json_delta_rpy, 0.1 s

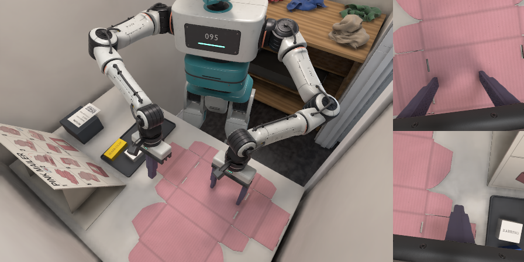R 584 -90 54, 24 -7 -97, -31 -95 -1, 0. L 558 174 17, 17 -6 -98, -31 -95 0, 95. Base. Camera 881 198 800, -56 -21 -80, -31 95 -3

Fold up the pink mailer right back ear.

{"right": {"position": {"x": 0.3, "y": 0.1, "z": -10.8}}}
